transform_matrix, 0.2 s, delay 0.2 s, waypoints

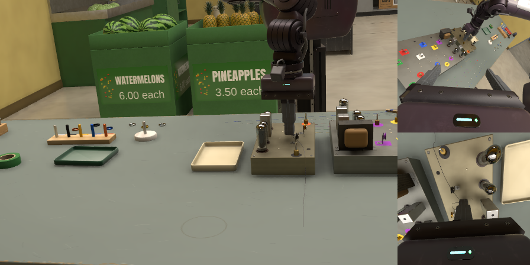R 629 -148 60, 0 0 -100, -28 -96 0, 0. L 516 208 266, 19 -79 -58, -77 -49 41, 110. Camera 1713 -299 422, -95 -5 -31, -2 100 -9
right matrix: 0.960 -0.280 0.003 0.629 -0.280 -0.960 -0.002 -0.148 0.004 0.001 -1.000 0.060; gripper: 0.000
left matrix: 0.607 -0.771 0.193 0.516 -0.373 -0.490 -0.788 0.208 0.702 0.407 -0.585 0.266; gripper: 0.110

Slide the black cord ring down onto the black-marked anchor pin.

right matrix: 0.992 0.025 0.126 0.626 0.023 -1.000 0.022 -0.144 0.126 -0.019 -0.992 0.060
left matrix: 0.606 -0.771 0.194 0.517 -0.373 -0.491 -0.787 0.208 0.702 0.405 -0.585 0.266
